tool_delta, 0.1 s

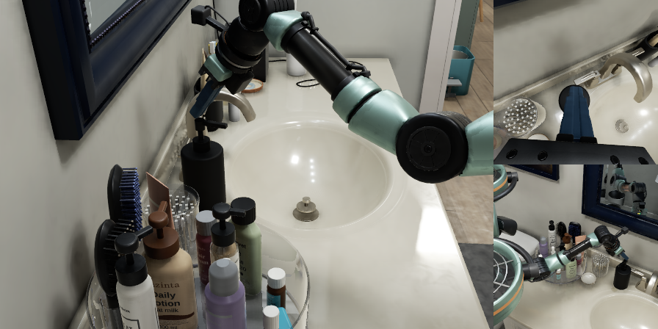R -94 379 836, -48 79 37, 62 0 79, 0. Camera 1351, -1 51 86, 100 3 0

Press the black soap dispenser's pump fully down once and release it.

R510500487
